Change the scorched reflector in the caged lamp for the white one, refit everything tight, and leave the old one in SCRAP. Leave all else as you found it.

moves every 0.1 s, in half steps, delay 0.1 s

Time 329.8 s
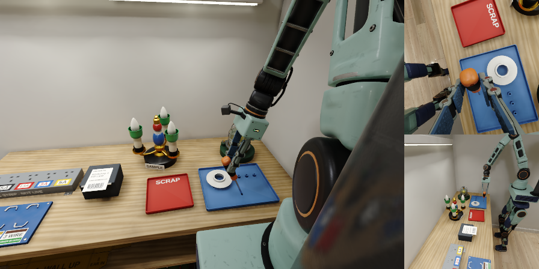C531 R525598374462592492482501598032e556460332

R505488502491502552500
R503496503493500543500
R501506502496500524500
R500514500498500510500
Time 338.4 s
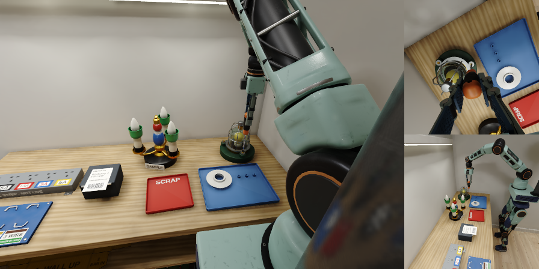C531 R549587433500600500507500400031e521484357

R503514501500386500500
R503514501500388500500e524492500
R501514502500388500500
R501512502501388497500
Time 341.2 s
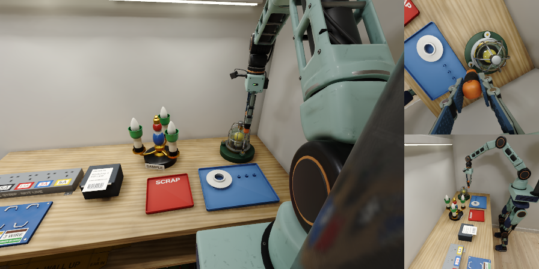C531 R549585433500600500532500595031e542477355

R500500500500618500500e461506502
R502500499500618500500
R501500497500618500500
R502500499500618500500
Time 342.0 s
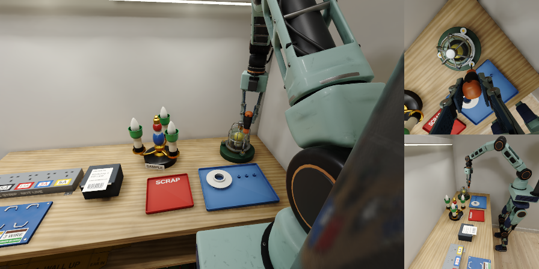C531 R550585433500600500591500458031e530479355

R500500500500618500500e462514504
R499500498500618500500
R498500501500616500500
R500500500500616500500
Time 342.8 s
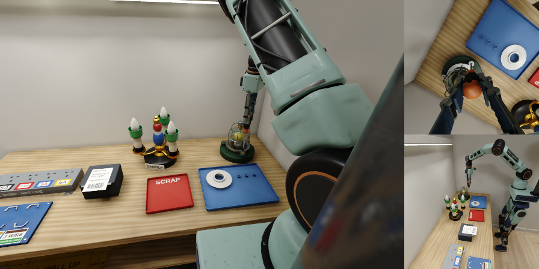C531 R549585433500600500439500421031e516486357

R498512501500568500500
R499518498500516500500
R502514499500454500500
R502510499500406500500
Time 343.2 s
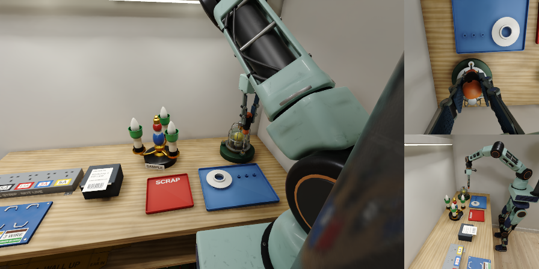C531 R549587433500600500410500456031e513489358

R503510501500384500500
R503510501500380500500
R503510501500380500500e526486499
R501510502500378500500
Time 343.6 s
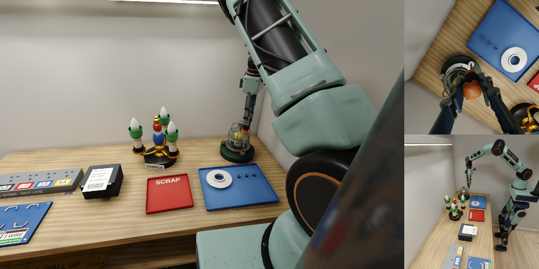C531 R549587433500600500462500407031e518485357

R501510502500380500500
R501510502502380499500
R503510501502378499500
R501510502500378500500
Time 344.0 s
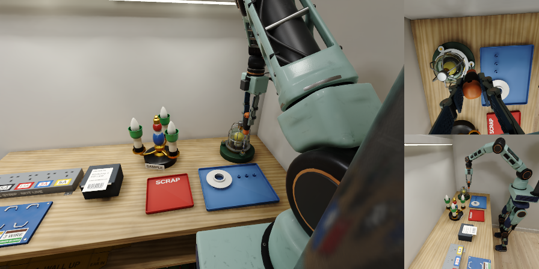C531 R549587433500600500558500419031e526481356

R501510502500380500500
R501510502500378500500
R501510502500380500500
R501510502500378500500e530496499
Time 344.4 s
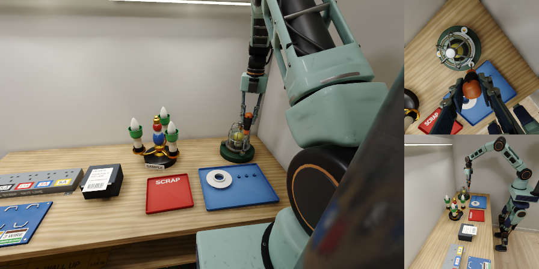C531 R549587433500600500600500495031e533479356

R501510502500380500500e528496498
R498510501500380500500e530496499
R498510501500380500500e532496499
R500510500500378500500e535498499
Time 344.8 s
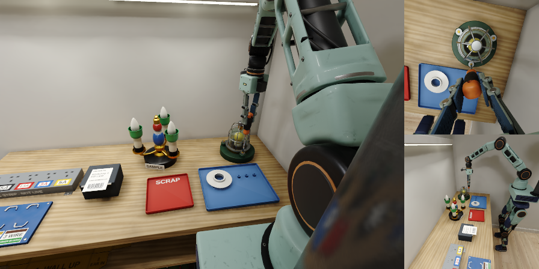C531 R549587433501600500575500566031e538478355

R500510500501378502500e535498499
R500510500500378500500
R500510500500380500500
R500508500500388500500
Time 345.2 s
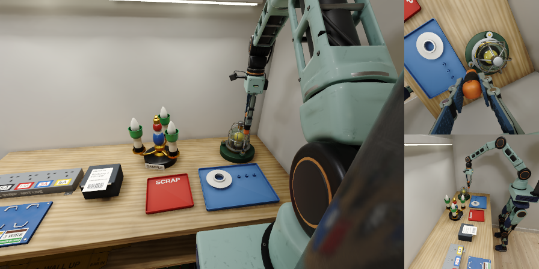C531 R549587433501600500484500599031e546477355

R500498500500428500500
R500490500500480500500
R501488502500544500500
R501492502500594500500
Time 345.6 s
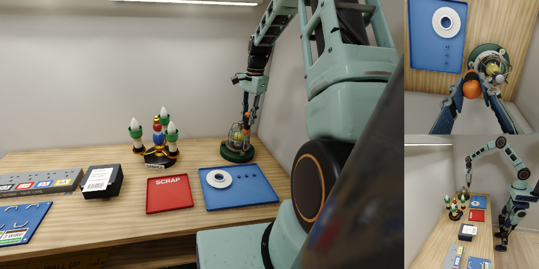C531 R549586433500600500451500587031e548476354

R501498502501614502500
R500500500501616502500
R500500500500618500500
R500500500500618500500
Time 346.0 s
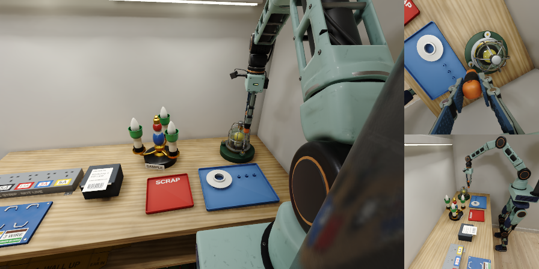C531 R549585433500600500532500595031e542476354

R500500500500618500500
R502500499498616501500e464506503
R502500499498616501500
R500500500500618500500
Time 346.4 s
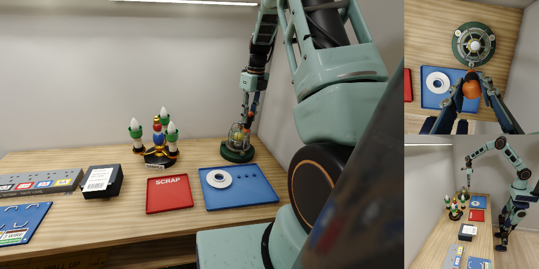C531 R549585433500600500590500544031e537477355

R500500500500620500500
R499500498500618500500
R499500498500616500500
R499500498500618500500
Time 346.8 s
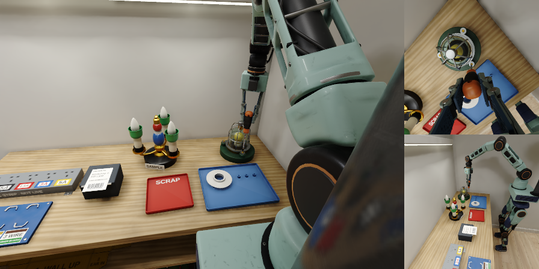C531 R549585433500600500591500458031e530479355

R499500498500616500500e464516503
R500500500500618500500
R500500500500618500500
R500500500500618500500
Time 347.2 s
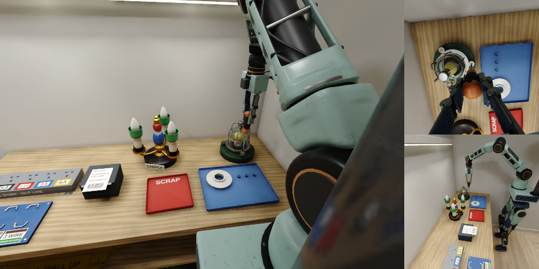C531 R549585433500600500524500403031e523482356

R500500500500618500500
R497500499500618500500
R499500498500616500500e468524506
R500500500500608500500
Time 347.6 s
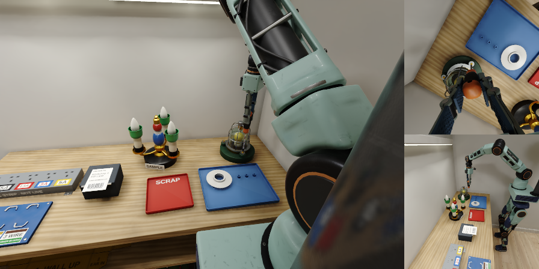C531 R549585433500600500431500428031e515487357

R498500501500568500500
hold
hold
R500500500500500500500
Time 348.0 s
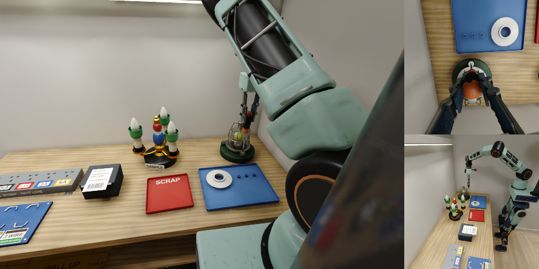C531 R549585433500600500408500462031e512489357

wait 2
R503510501
R503518501500492500500
R502514499500450500500
R499512498500406500500
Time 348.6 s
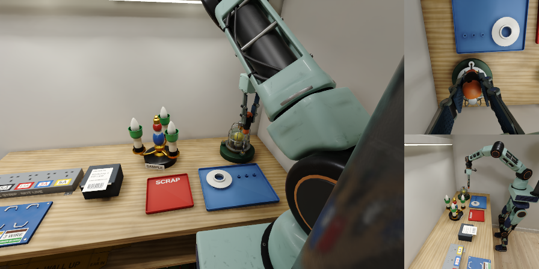C531 R549586433500600500408500460031e513489358

R500510500500386500500
R503510501500380500500
R503510501500382500500e526486499
R503510501500382500500
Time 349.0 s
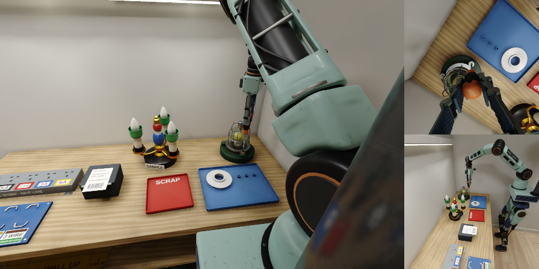C531 R549587433500600500464500407031e519485357

R501510502500380500500
R501510502500380500500
R501510502502380499500
R501510502502382499500
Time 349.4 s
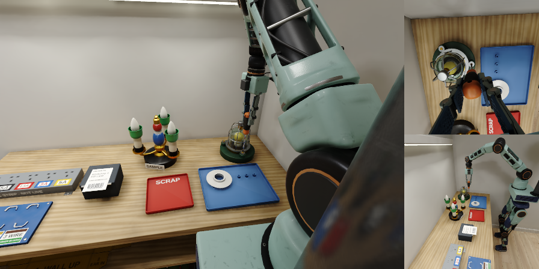C531 R550587433500600500559500419031e527481356

R501510502502380499500
R501510502500380500500
R501510502500382500500
R499510503500380500500e526494499
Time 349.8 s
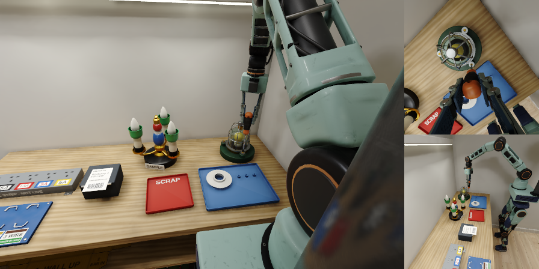C531 R549587433500600500599500484031e532479356

R498510501502380499500e525494497
R498510501502380499500e530494498
R500510500500382500500e532496499
R501510502500382500500e532498499
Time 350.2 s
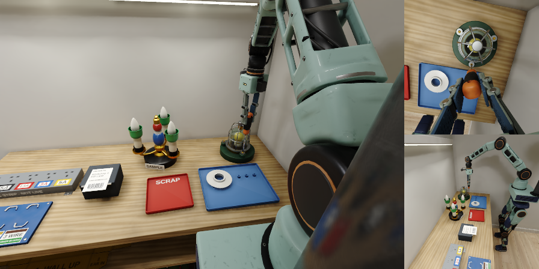C531 R549587433500600500566500575031e540478355

R500510500500382500500e532498499
R500510500500380500500e532498499
R500510500500380500500e534500498
R500508500501388502500e531502497
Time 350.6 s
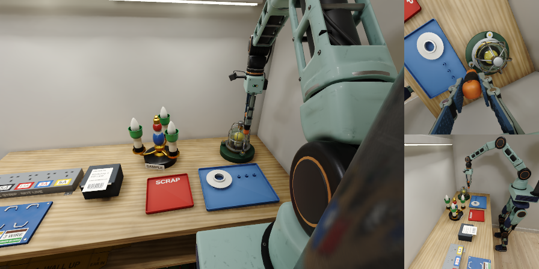C531 R549587433500600500484500599031e547477355

R502498499501430502500e520498495
R500490500500484500500
R498488501500544500500
R498494501500592500500
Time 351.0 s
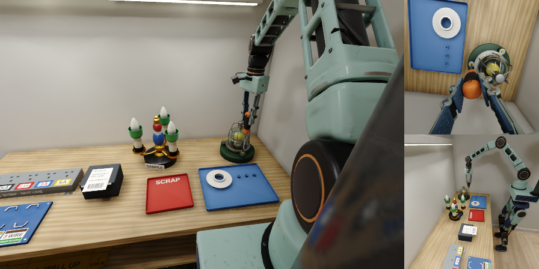C531 R549585433500600500451500587031e548477354

R501498502500612500500
R501500502500616500500
R502500499500618500500
R502500499500616500500
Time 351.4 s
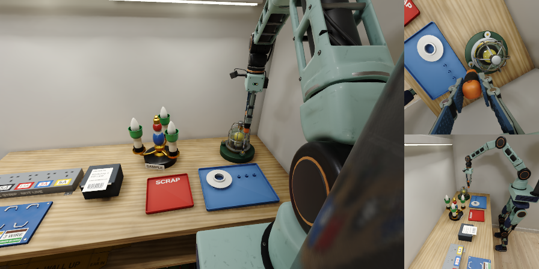C531 R549585433500600500533500594031e542477354

R500500500500616500500
R500500500500618500500
R500500500500616500500
R502500499500618500500e464508503
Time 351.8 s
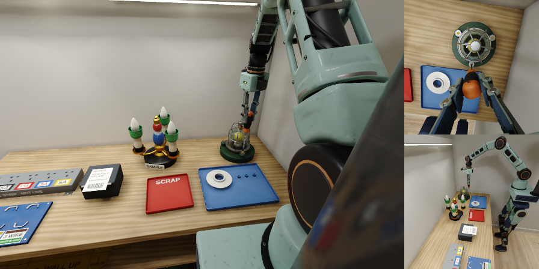C531 R549585433500600500590500545031e537477355

R502498499500618500500
R500498500500618500500
R499500498500616500500
R501502497500616500500
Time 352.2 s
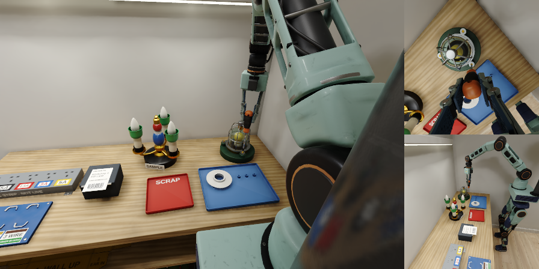C531 R550585433500600500585500448031e528479355

R501500497500616500500
R500500500500618500500e465516505
R498500501500618500500
R497500499500618500500
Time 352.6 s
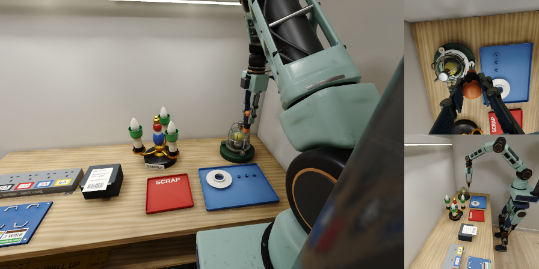C531 R550585433500600500524500403031e523482356

R499500498500618500500
R499500498500618500500
R500500500500620500500
R500502500500610500500e470524507
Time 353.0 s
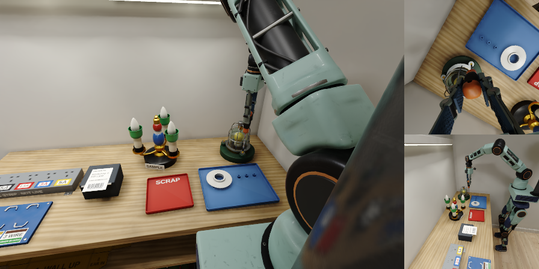C531 R549585433500600500440500420031e517485357

R500512500500568500500
R500520500500516500500
R500514500500454500500
R500510500500406500500
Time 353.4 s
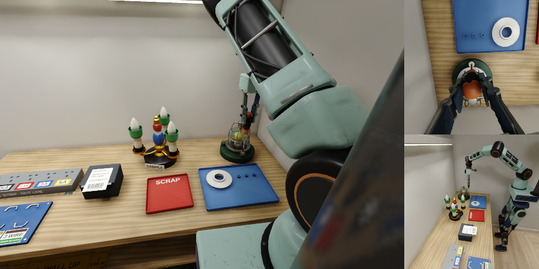C531 R549587433500600500410500456031e514488358

R500510500500384500500
R503510501500380500500
R503510501500378500500
R503510501500380500500e530486498
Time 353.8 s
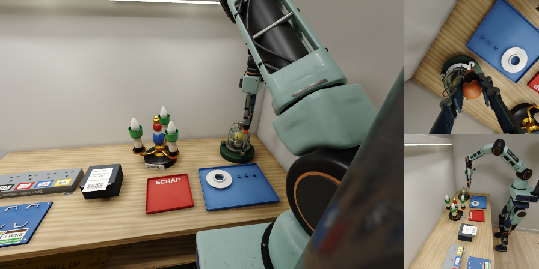C531 R549587433501600500463500407031e518485357

R501510502500380500500e528490498
R501510502500380500500e530488499
R501510502500378500500e532488499
R501510502500378500500
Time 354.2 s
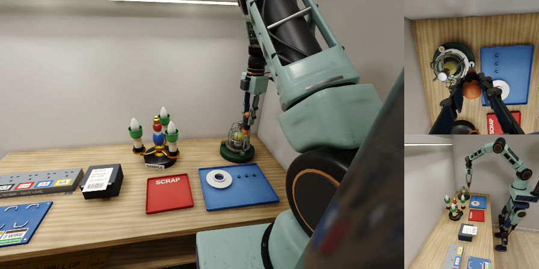C531 R549587433500600500549500413031e525482356

R501510502500378500500
R501510502500380500500
R501510502500380500500
R501510502500380500500
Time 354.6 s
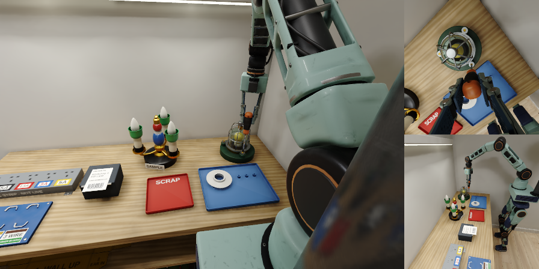C531 R549587433500600500600500495031e534479356

R501508502500380500500
R501508502500378500500
R500508500500378500500
R500508500500380500500e528496498
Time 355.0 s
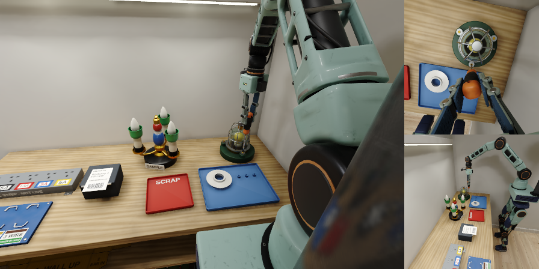C531 R549587433500600500574500567031e539478355

R500508500500380500500e526498499
R500508500500380500500
R500508500500378500500
R500508500500386500500
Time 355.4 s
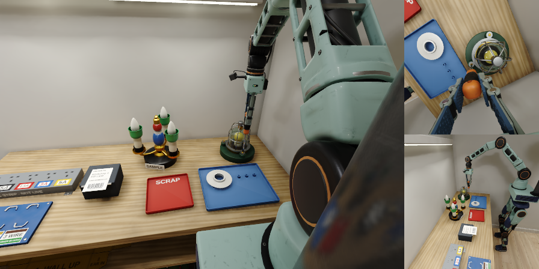C531 R549587433500600500484500599031e547477355

R501508502500430500500
R501508502500472500500
hold
hold
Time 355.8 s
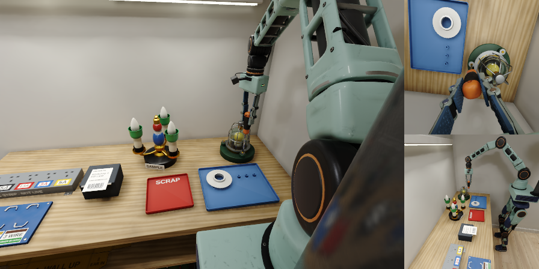C531 R549587433500600500445500583031e550477355

R502498499
R502490499501508502500
R500488500501548502500
R501492502500592500500
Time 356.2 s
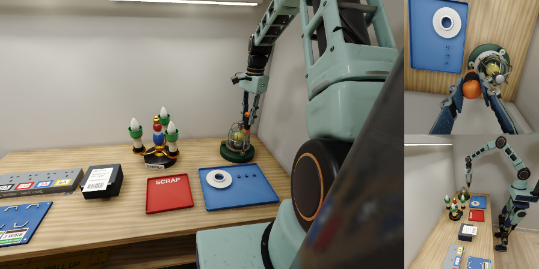C531 R549585433499600500451500587031e549476354

R499498503499612498500
R499500503500618500500
R500500500500620500500
R500498500500618500500e463504501
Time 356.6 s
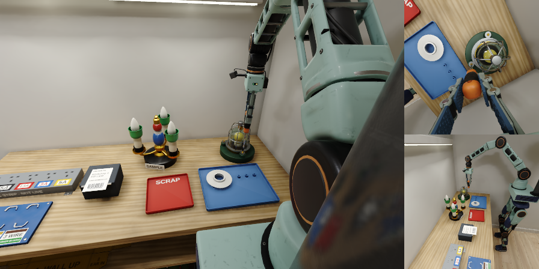C531 R549585433500600500533500594031e543476354

R501500502500616500500
R500500500500618500500
R502500499500618500500
R502500499500616500500
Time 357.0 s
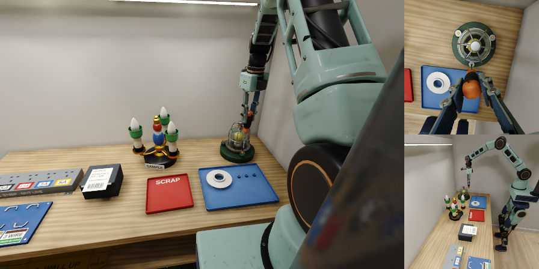C531 R549585433500600500594500533031e536478355

R502500499500616500500
R502500499500618500500
R500500500500618500500e465512505
R500500500500616500500
